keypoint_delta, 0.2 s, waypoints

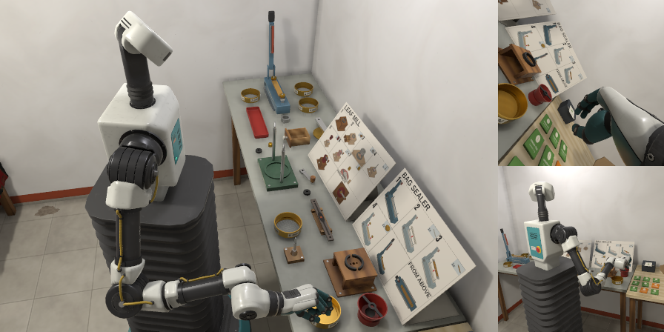R 188 1024 601, 64 75 -18, 73 -51 46, 17, tips 15 31 124, 23 63 125, 6 63 125, -10 40 66, -21 39 60. Base. Camera 1215, 0 65 76, 100 0 0

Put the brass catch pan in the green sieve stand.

R516531517465526550477523547t500500500i500500500m500500500r500500500l500500499
